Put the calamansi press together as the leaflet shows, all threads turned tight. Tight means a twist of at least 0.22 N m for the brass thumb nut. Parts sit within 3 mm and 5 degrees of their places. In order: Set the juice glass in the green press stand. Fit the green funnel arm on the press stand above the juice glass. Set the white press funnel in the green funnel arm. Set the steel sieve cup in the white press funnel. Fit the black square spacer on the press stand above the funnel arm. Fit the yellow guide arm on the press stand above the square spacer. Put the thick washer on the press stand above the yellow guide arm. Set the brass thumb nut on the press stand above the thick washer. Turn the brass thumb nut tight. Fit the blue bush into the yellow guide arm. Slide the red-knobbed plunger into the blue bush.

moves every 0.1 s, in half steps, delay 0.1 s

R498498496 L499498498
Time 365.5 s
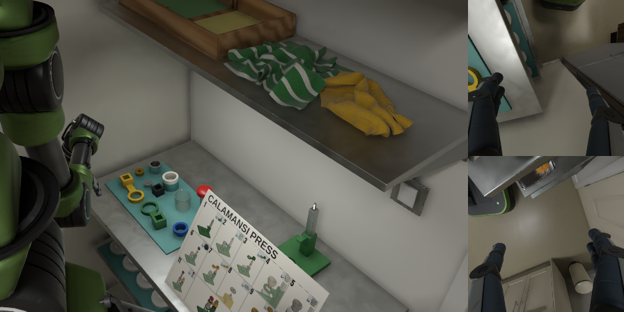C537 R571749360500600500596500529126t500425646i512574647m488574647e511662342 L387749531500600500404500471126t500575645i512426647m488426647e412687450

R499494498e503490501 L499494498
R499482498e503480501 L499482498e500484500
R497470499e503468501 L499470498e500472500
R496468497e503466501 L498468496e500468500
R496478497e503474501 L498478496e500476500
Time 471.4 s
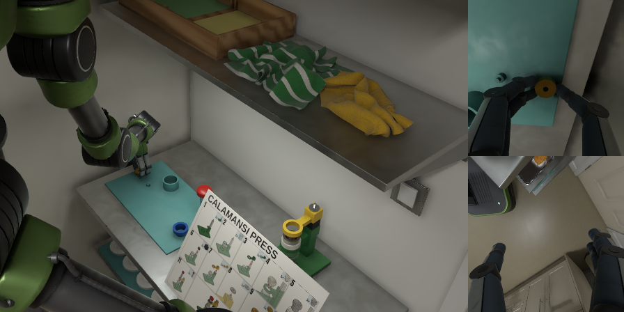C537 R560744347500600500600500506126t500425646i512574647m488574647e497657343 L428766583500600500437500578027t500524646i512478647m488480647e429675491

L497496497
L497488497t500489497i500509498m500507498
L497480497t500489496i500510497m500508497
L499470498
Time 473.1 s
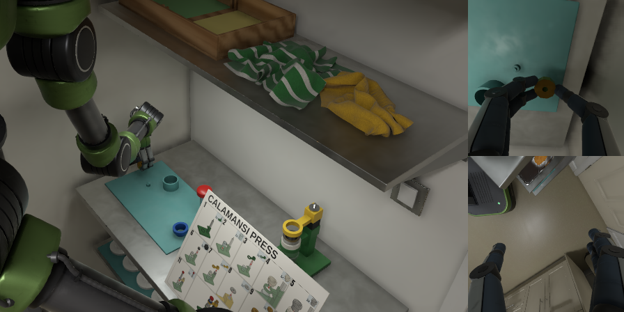C537 R560744347500600500600500506126t500425646i512574647m488574647e497657343 L434755580500600501437500578024t500521645i512479647m488481646e430678484

L614456442
L621456439499504498500
L623456437499504498500
L624454439499504498500
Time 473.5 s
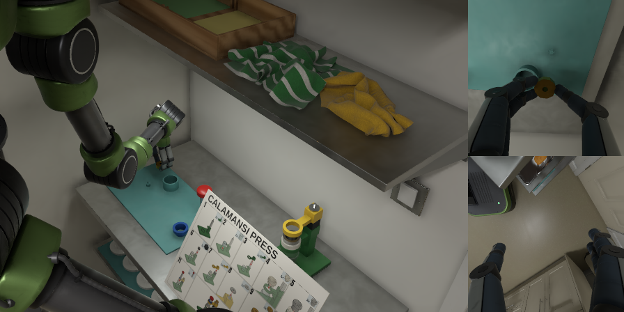C537 R561744347500600500600500506126t500425646i512574647m488574647e497657343 L454748572500600501439499579024t500521645i512479647m488481646e434680477

L624454439500504500500
L621454439500504500500
L623454437499504498500
L621454436499504498500
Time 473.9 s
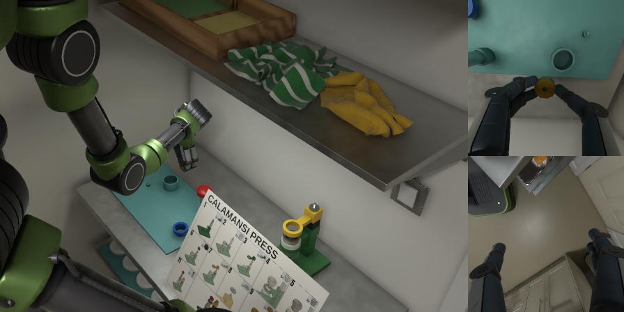C537 R560744347500600500600500506126t500425646i512574647m488574647e497657343 L472742564500600501441499581024t500521645i512479647m488481646e438680474

L622454433499506498500
L619454430
L615454425499504498500
L611454421500504500500
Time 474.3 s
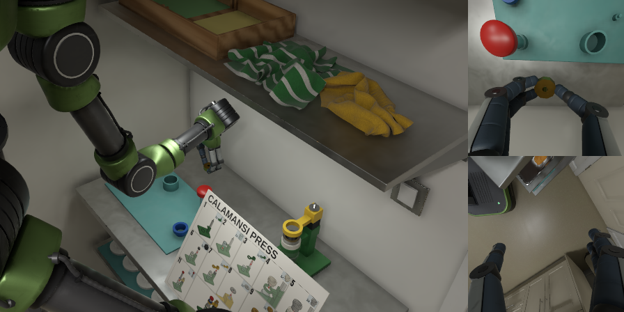C537 R560744347500600500600500506126t500425646i512574647m488574647e497657343 L492735553500600501443499582024t500521645i512479647m488481646e444679473

L608454413500504500500
L605452410500504500500
L601452406499504498500
L600452404499504498500
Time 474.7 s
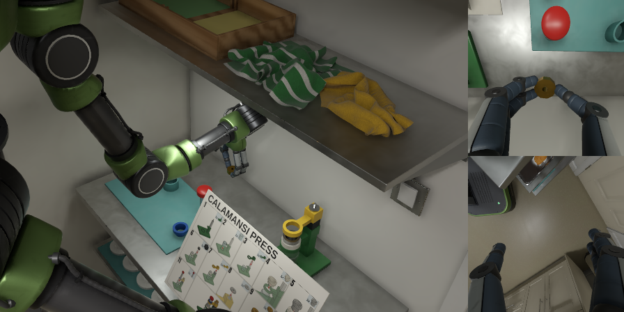C537 R561744347500600500600500506126t500425646i512574647m488574647e497657343 L510728540500600501445499583024t500521645i512479647m488481646e451678471

L599452403499506498500
L597454401
L597454401497504500500
L597454401497504500500
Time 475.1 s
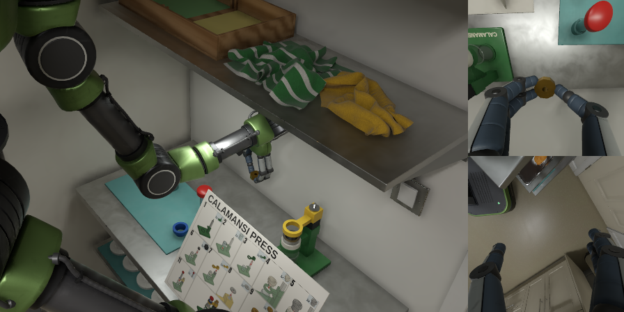C537 R561744347500600500600500506126t500425646i512574647m488574647e497658343 L529720523500600501447499585024t500521645i512479647m488481646e462674468

L597454401500504500500
L597454401500506500500
L599462403
L600472407499504498500
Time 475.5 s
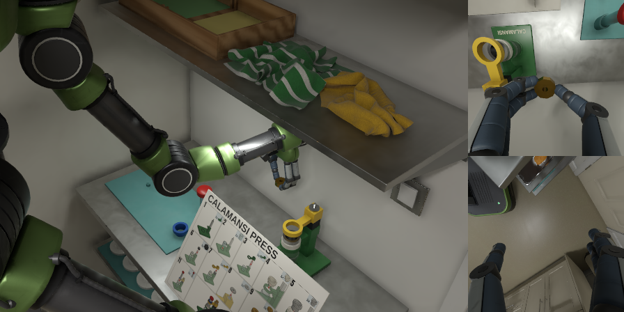C537 R561744347500600500600500506126t500425646i512574647m488574647e497658343 L546713508500600501450499586024t500521645i512479647m488481646e473669465

L595488417499504498500
L584498429
L562506447t500486496i500515495m500511497
L541506465
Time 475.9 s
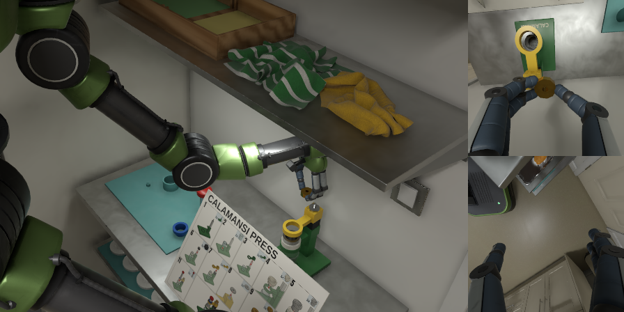C537 R561744347500600500600500506126t500425646i512574647m488574647e497658343 L561712496500600500451500587024t500521645i512480647m488481646e485661462

L521504482
hold
hold
hold
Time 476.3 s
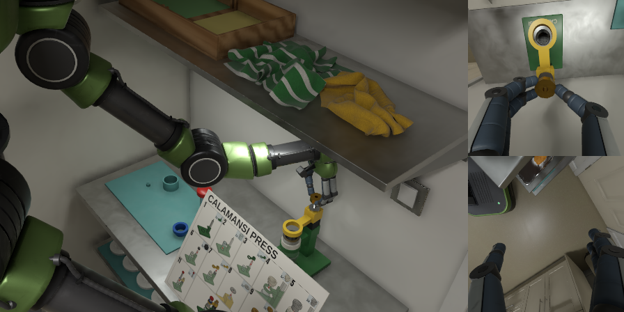C537 R561744347500600500600500506126t500425646i512574647m488574647e497658343 L564713494500600500451500587024t500521646i512480647m488481646e487659461

hold
L497502500498500501500
L497506500
L497510500497500503500
L497512500
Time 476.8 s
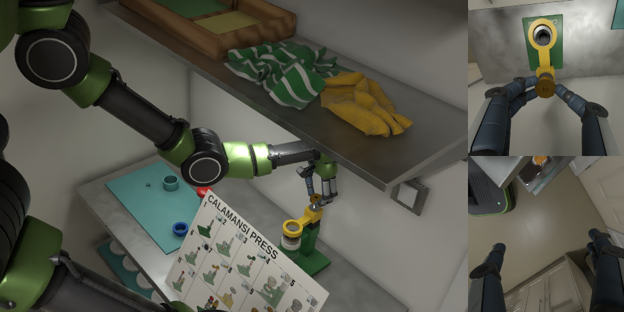C537 R561744347500600500600500506126t500425646i512574647m488574647e497658343 L564713494500600500451500587024t500521646i512480647m488481646e488659461

L497514500
L497514500
L497512500
L497510500
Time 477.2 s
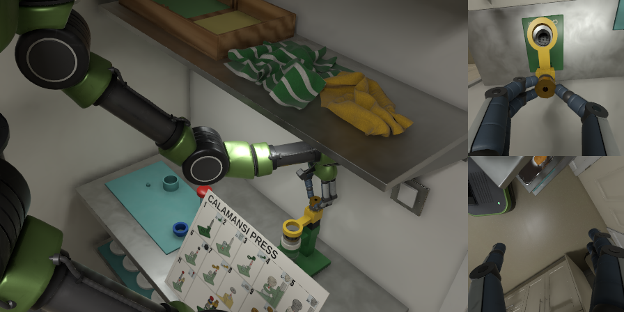C537 R561744347500600500600500506126t500425646i512574647m488574647e497658343 L564716494499600499451501587024t500521646i512480647m488481646e488658462

L497506500
hold
hold
hold
L496500498500526500500
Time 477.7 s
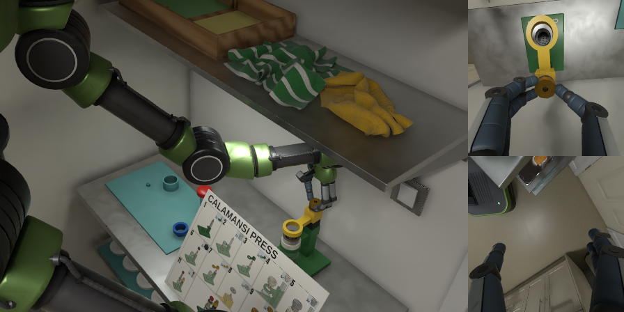C537 R561744347500600500600500506126t500425646i512574647m488574647e497658343 L564717494499600499451501587024t500521646i512480647m488481646e488658462

L496500498500554500500t500487495i500514495m500509497
L497500497500590500500
L497500497500612500500
L497500497502628499500
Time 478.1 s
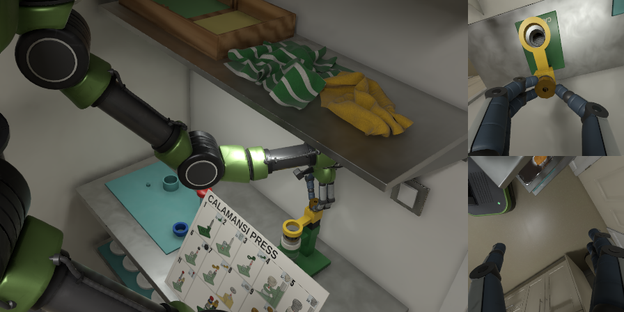C537 R561744347500600500600500506126t500425646i512574647m488574647e497658343 L564717494499600498472501596024t500522645i512480646m488481646e485661461

L497498497502634499500
L497498497502636499500t500487496i500512495m500508497
L497498497502634499500
L496498498502620499500
